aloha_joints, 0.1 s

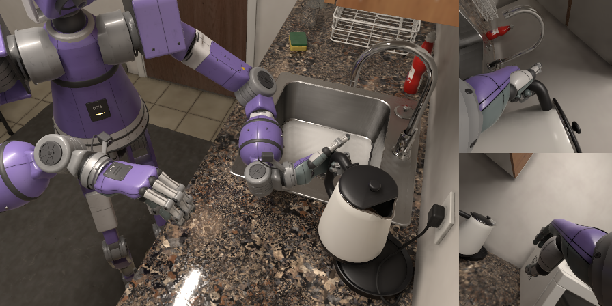R joints 83 34 -67 117 -153 45 -129, 512 75 1223, 50 46 -73, 53 50 68, 52, tips 15 13 124, 21 80 126, 4 80 126, -12 80 122. L joints 34 51 -39 95 131 96 16, 493 493 1114, 84 47 27, 48 -88 0, 0, tips 63 -96 79, 21 -41 74, 5 -42 67, -12 -50 72. Torso joints 517. Camera 918 8 1805, -63 26 -73, 40 92 -1
[0.587, 0.892, -0.682, 1.659, 2.288, 1.678, 0.275, 0.00, 0.063, -0.096, 0.079, 0.021, -0.041, 0.074, 0.005, -0.042, 0.067, -0.012, -0.050, 0.072, 1.455, 0.590, -1.164, 2.045, -2.679, 0.782, -2.246, 0.54, 0.015, 0.013, 0.124, 0.021, 0.080, 0.126, 0.004, 0.080, 0.126, -0.012, 0.080, 0.122, 0.517]

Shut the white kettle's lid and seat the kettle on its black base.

[0.643, 0.849, -0.668, 1.575, 2.290, 1.630, 0.291, 0.00, 0.062, -0.096, 0.079, 0.022, -0.044, 0.071, 0.005, -0.045, 0.067, -0.012, -0.050, 0.071, 1.451, 0.593, -1.164, 2.048, -2.680, 0.780, -2.244, 0.54, 0.015, 0.013, 0.124, 0.021, 0.080, 0.126, 0.004, 0.080, 0.126, -0.012, 0.081, 0.122, 0.518]
